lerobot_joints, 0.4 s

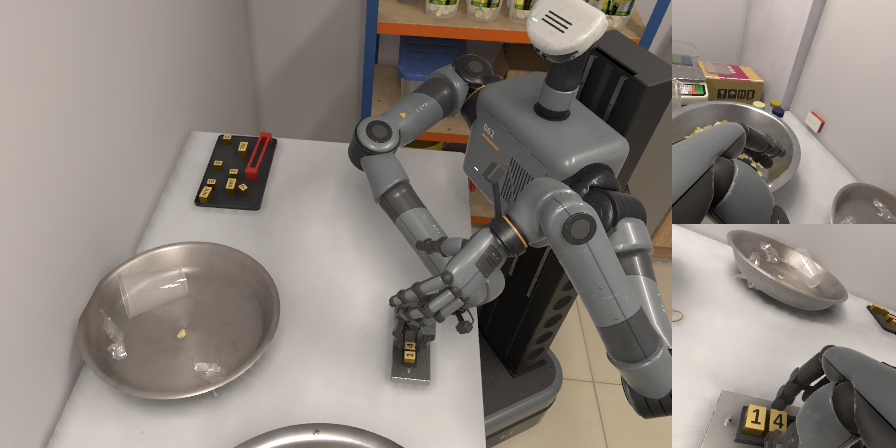R joints 92 5 -91 88 -119 97 -24, 396 147 51, 15 18 -97, 67 -74 -3, 7, tips 17 30 124, 25 63 125, 6 45 63, -14 43 57. L joints 25 67 24 132 -116 95 -80, 479 221 417, 53 -57 -62, -70 -71 6, 96, tips 17 13 122, 29 -106 123, 6 -107 125, -18 -107 121. Torso joints 578. Base. Camera 815 662 1109, -29 -62 -73, -91 41 1
{"right_j1.pos": 92.0, "right_j2.pos": 4.7, "right_j3.pos": -90.9, "right_j4.pos": 87.6, "right_j5.pos": -118.7, "right_j6.pos": 97.1, "right_j7.pos": -23.9, "right_grip.pos": 8, "right_thumb_x.pos": 16.6, "right_thumb_y.pos": 29.9, "right_thumb_z.pos": 123.8, "right_index_x.pos": 24.9, "right_index_y.pos": 62.7, "right_index_z.pos": 125.1, "right_middle_x.pos": 5.6, "right_middle_y.pos": 45.0, "right_middle_z.pos": 63.3, "right_ring_x.pos": -13.6, "right_ring_y.pos": 43.0, "right_ring_z.pos": 56.7, "left_j1.pos": 24.7, "left_j2.pos": 66.8, "left_j3.pos": 23.8, "left_j4.pos": 131.8, "left_j5.pos": -115.5, "left_j6.pos": 95.4, "left_j7.pos": -79.5, "left_grip.pos": 100, "left_thumb_x.pos": 16.8, "left_thumb_y.pos": 12.6, "left_thumb_z.pos": 122.0, "left_index_x.pos": 29.1, "left_index_y.pos": -106.0, "left_index_z.pos": 123.5, "left_middle_x.pos": 5.6, "left_middle_y.pos": -106.9, "left_middle_z.pos": 124.6, "left_ring_x.pos": -18.0, "left_ring_y.pos": -107.0, "left_ring_z.pos": 121.0, "t1.pos": 577.9, "forward.pos": 0.0, "left.pos": 0.0, "turn_left.pos": 0.0}

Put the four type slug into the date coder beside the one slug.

{"right_j1.pos": 92.0, "right_j2.pos": 4.7, "right_j3.pos": -91.0, "right_j4.pos": 87.6, "right_j5.pos": -118.7, "right_j6.pos": 97.1, "right_j7.pos": -23.9, "right_grip.pos": 13, "right_thumb_x.pos": 16.4, "right_thumb_y.pos": 24.8, "right_thumb_z.pos": 123.9, "right_index_x.pos": 25.0, "right_index_y.pos": 67.4, "right_index_z.pos": 125.1, "right_middle_x.pos": 5.6, "right_middle_y.pos": 45.1, "right_middle_z.pos": 64.3, "right_ring_x.pos": -13.5, "right_ring_y.pos": 43.1, "right_ring_z.pos": 56.7, "left_j1.pos": 24.8, "left_j2.pos": 66.8, "left_j3.pos": 23.7, "left_j4.pos": 131.8, "left_j5.pos": -115.5, "left_j6.pos": 95.4, "left_j7.pos": -79.5, "left_grip.pos": 100, "left_thumb_x.pos": 16.8, "left_thumb_y.pos": 12.6, "left_thumb_z.pos": 122.0, "left_index_x.pos": 29.1, "left_index_y.pos": -105.9, "left_index_z.pos": 123.5, "left_middle_x.pos": 5.6, "left_middle_y.pos": -106.9, "left_middle_z.pos": 124.6, "left_ring_x.pos": -18.0, "left_ring_y.pos": -107.0, "left_ring_z.pos": 121.0, "t1.pos": 577.8, "forward.pos": 0.0, "left.pos": 0.0, "turn_left.pos": 0.0}
